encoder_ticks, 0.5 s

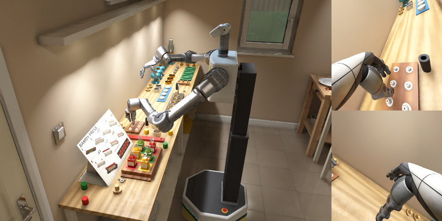R joints 47 61 -41 127 47 -88 65, 626 -253 1149, 0 0 -100, 100 0 0, 104, tips 9 -10 133, 25 112 135, 7 113 135, -11 113 131. L joints 45 31 -55 89 51 -53 4, 682 57 898, 0 0 -100, -61 79 0, 38, tips 14 -23 134, 26 -76 135, 7 -77 135, -11 -44 71. Torso joints 852. Base. Camera 76 1668 1915, 18 -86 -48, -98 -21 0
2586,2738,1581,3488,2577,1043,2783,104,9,-10,133,25,112,135,7,113,135,-11,113,131,2556,2401,1418,3055,2626,1448,2097,38,14,-23,134,26,-76,135,7,-77,135,-11,-44,71,852,0,0,2048

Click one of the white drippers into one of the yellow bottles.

2586,2738,1581,3488,2577,1043,2783,104,9,-10,133,25,112,135,7,113,135,-11,113,131,2547,2387,1413,3024,2627,1473,2079,22,16,-30,134,26,-67,135,7,-68,135,-11,-44,71,852,0,0,2048
